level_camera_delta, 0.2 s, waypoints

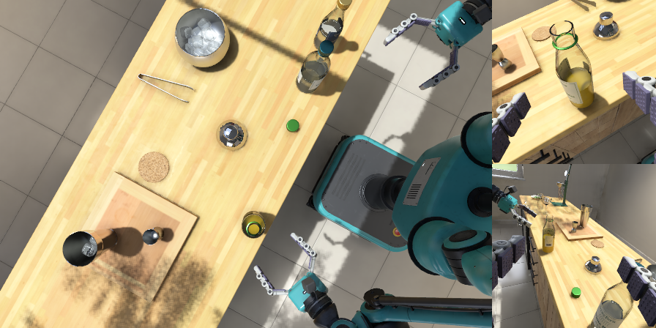R 342 746 269, -80 15 -58, -58 6 81, 116. L 66 922 -170, -56 53 64, 75 0 66, 116. Camera 1101, -1 100 7, 100 1 0

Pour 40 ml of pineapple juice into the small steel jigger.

R500500500 L486523515
